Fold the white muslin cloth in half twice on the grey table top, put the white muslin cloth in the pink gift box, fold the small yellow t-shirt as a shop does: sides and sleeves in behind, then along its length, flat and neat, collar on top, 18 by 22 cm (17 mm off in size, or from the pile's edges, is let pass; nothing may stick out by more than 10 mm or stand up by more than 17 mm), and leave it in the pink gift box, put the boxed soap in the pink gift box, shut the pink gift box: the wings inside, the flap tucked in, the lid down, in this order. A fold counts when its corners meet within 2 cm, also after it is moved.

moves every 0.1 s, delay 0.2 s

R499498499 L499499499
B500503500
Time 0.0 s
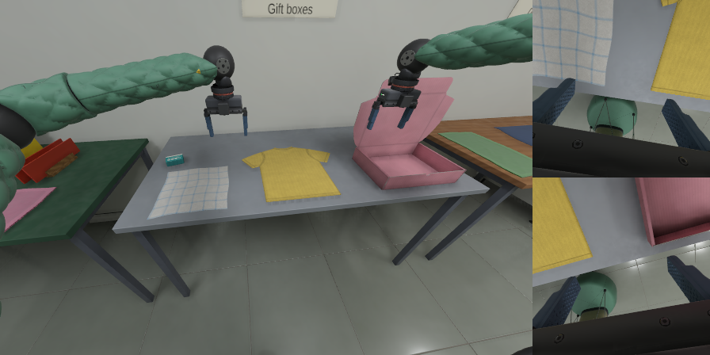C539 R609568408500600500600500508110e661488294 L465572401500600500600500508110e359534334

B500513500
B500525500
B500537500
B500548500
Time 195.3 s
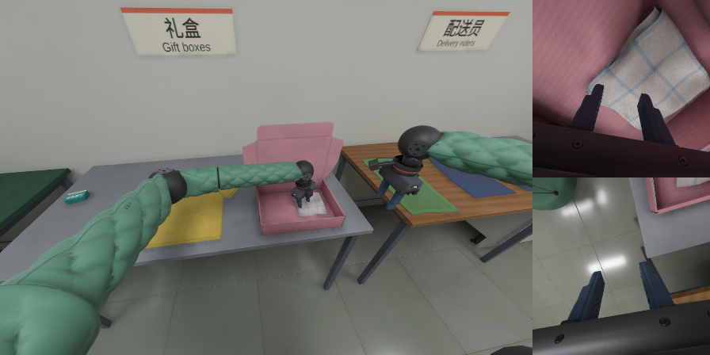C539 R598610354500600499492501600045e689548268 L545664403515599507581483556044e419593355

L514502509498512506503e538494505
L515502509498513506500
L512502509498514506503
L509503507498514507500
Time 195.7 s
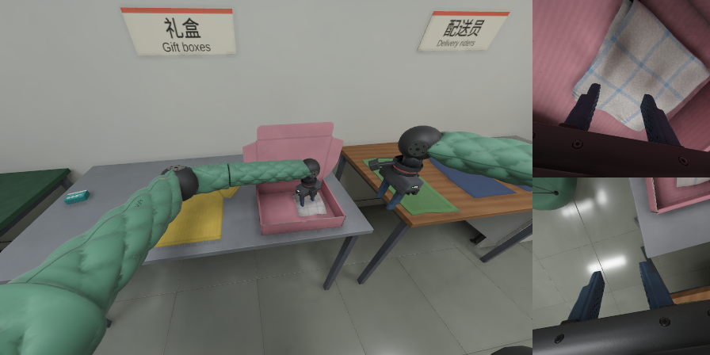C539 R598610354500600499492501600045e689549268 L551665406509599504589490545052e427591356

L506504505499513506500
L504509502500509504500
L502515501500506501500
L501514500500503500500
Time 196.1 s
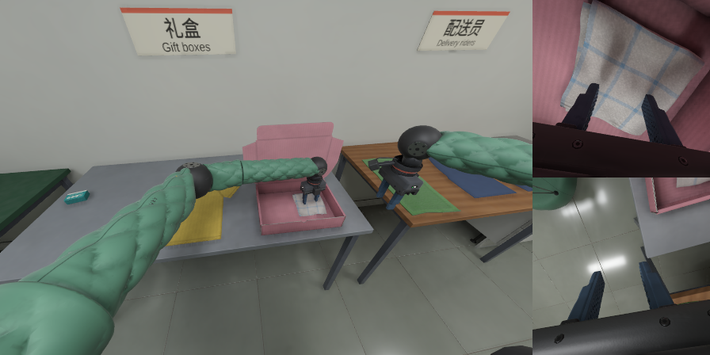C539 R597610354500600499492501600045e689548268 L554668409500600500596500527055e440590357

L499509500
L499503500
L499500499
hold
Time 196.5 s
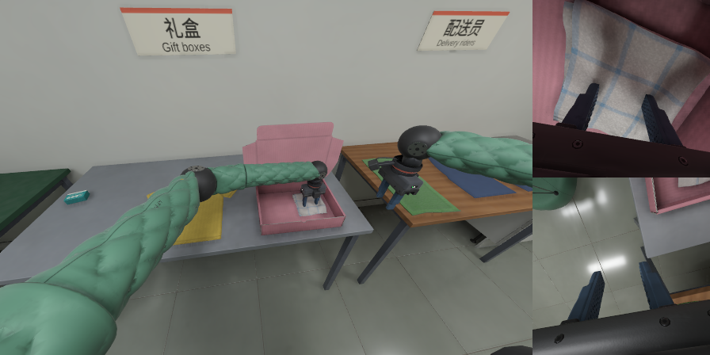C539 R597610354500600499492501600045e689548268 L555673410500600500597500524055e442592356

hold
hold
hold
L499499499
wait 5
L501499500
L503499503500499500500
L505499505500497500500
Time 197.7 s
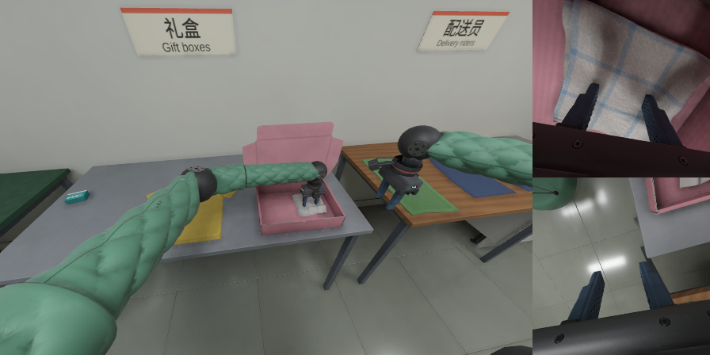C539 R597610354500600499492501600045e689548268 L555673410500600500597500524055e442592356

L506499506500496500500
L504499504
hold
L499499500
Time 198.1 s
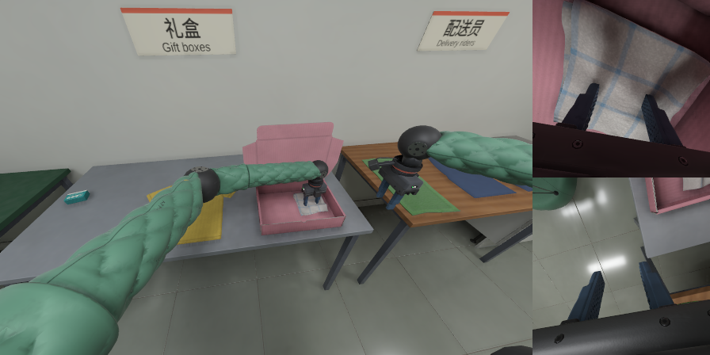C539 R597610354500600499492501600045e689548268 L557673412500600500596500528055e446593356

hold
hold
L499493499500499500500
L498487498
L495482497501499501500
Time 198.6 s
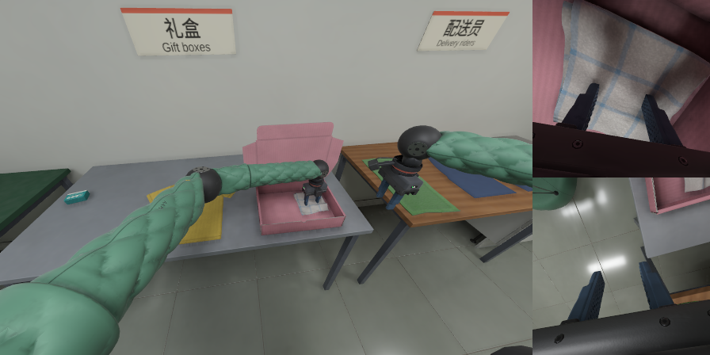C539 R597610354500600499492501600045e689548268 L557673413500600500596500528055e446593356

L492481494
L489482490
L487486488
L487491489e492497501
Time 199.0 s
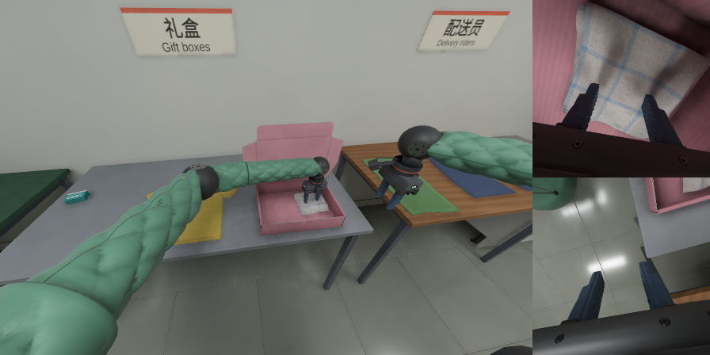C539 R597610354500600499492501600045e689548268 L556668411499600500596501529055e443590356

L491494492
hold
hold
hold
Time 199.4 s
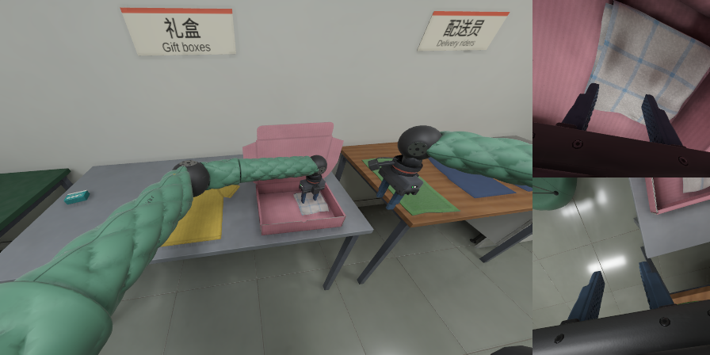C539 R597610354500600499492501600045e689548268 L552664408499600501596500529055e437588357

L499498498
L497498498500500499500
L492496496501500497500
L485494494501500496500
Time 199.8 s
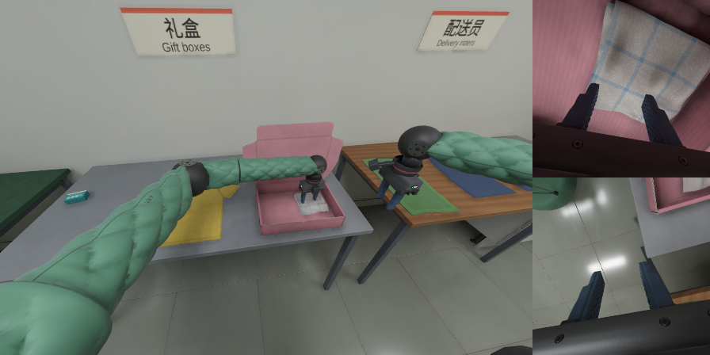C539 R597610354500600499492501600045e689548268 L551664407499600500596500529055e436588357

L479491492502500494500
L474490491502500492500
L471490490502500491500e459505494
L471490489502500491500
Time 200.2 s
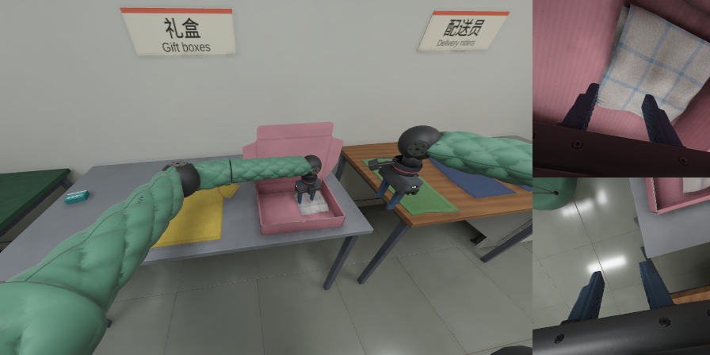C539 R597610354500600499492501600045e689548268 L545661405506600503595493529055e422589356

L473489489503500491500
L474490490503500492500
L479492492502500494500
L485494494501500495500
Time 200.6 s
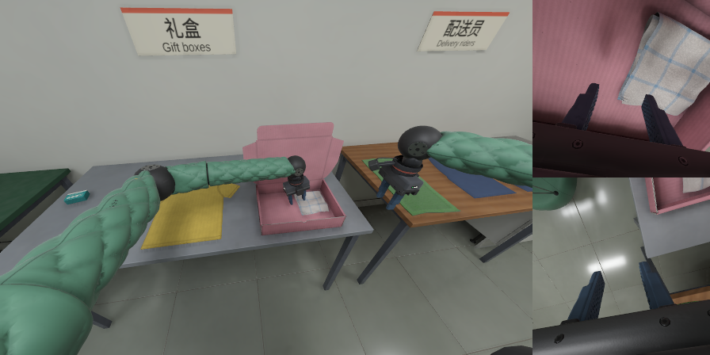C539 R598610354500600499492501600045e689549268 L534658401519598507594480528055e403591352

L493497496
hold
hold
hold
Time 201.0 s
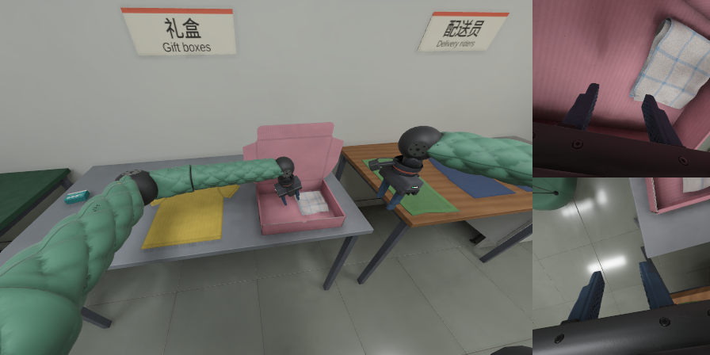C539 R598610354500600499492501600045e690549268 L529656399525597508592474528055e397592350

L499498499
R499494498e499494505 L499494499e505495502
R499488499e499488505 L499488499e505489502
R499480499e499481505 L499480499e505484502
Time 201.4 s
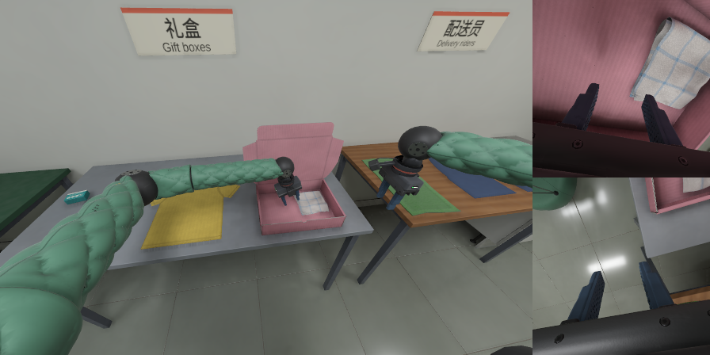C539 R598610354500600499492501600045e689548268 L529656399524597508592474528055e397591350

R499474498e499479505 L499474499e505482501
R499474498e499477505 L499473499e505480501
R499475499e499475506 L499474499e506479501
R499476499e498475506 L499477499e506480501
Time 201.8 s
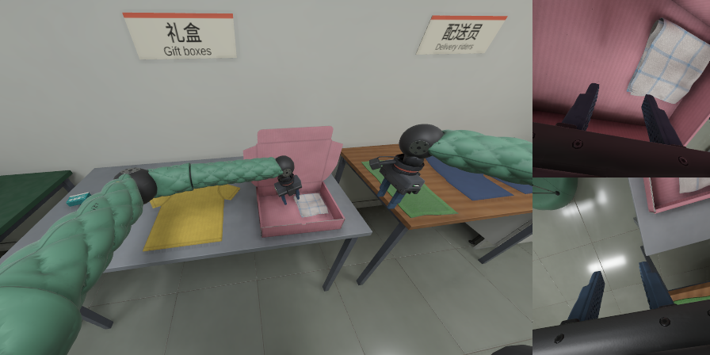C539 R598608354500600499492501600045e689547267 L529654399524597508592474528055e397589350

R499475499e498476506 L499476499e506480501
R498475499e499475506 L499476499e506480501
R498476499e498475506 L499476499e506480501
R499476499e499475505 L499476498e506480501
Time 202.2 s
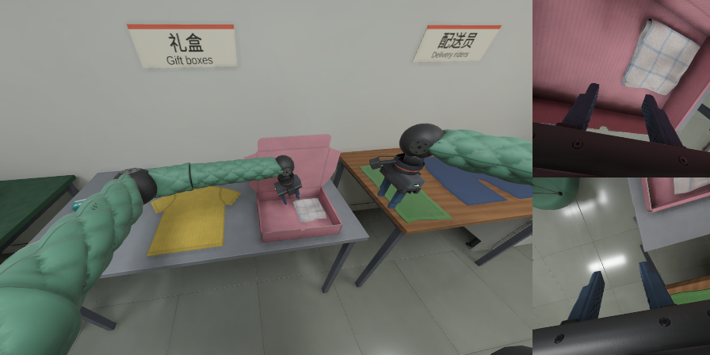C539 R598608354500600499492501600045e689548268 L529655399524597508592474528055e397589350

R499476498e499475505 L499476498e506479501
R499479498e499475505 L499479499e506481501
R499486498e498479506 L499485499e507486501
R499492499 Le507494501
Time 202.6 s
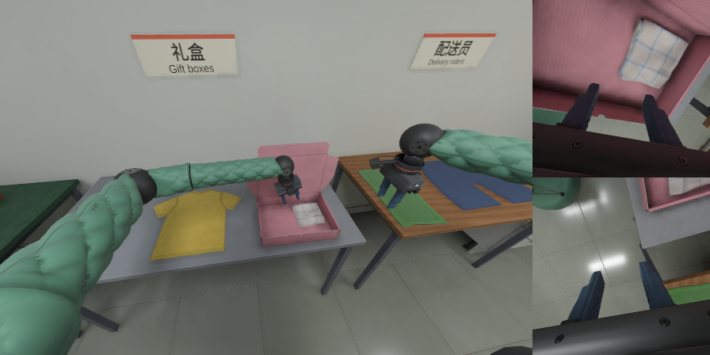C539 R598609354500600499492501600045e689548267 L529655399524597508592474528055e397589350

R499497499
hold
hold
hold
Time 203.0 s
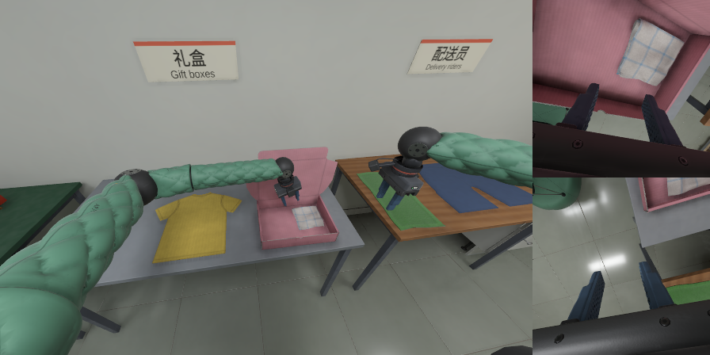C539 R598610354500600499492501600045e689549268 L529657399524597508593474528055e397591350

hold
B500505500
B501513500
B502523500
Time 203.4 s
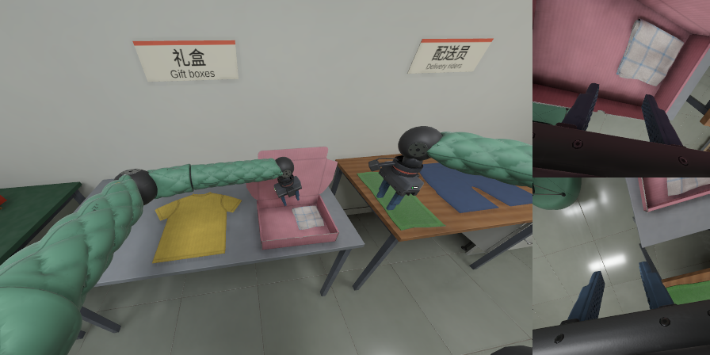C539 R598610354500600499492501600045e689549267 L529656399524597508592474528055e397591350

B503532501
L496498499 B504542501
B504550501
B505556501
